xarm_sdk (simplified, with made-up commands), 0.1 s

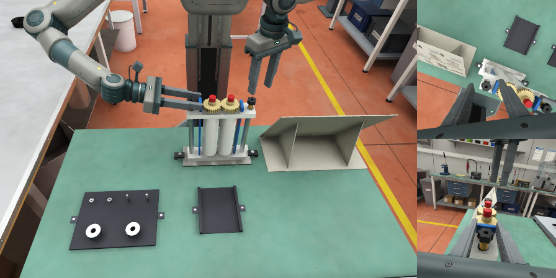R 507 -82 1048, -1 98 -22, 100 1 0, 41. L 531 105 1123, -1 0 -100, 50 -87 -1, 54. Base. Camera 1172 -111 1602, -67 7 -74, 7 100 4
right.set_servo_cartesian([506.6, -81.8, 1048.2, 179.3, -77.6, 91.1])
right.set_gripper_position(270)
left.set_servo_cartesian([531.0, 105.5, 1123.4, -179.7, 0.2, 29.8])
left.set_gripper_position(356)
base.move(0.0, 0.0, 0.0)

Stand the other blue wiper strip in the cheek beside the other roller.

right.set_servo_cartesian([506.7, -81.3, 1042.7, 179.3, -77.6, 91.1])
right.set_gripper_position(204)
left.set_servo_cartesian([530.8, 105.4, 1123.5, -179.6, 0.2, 29.8])
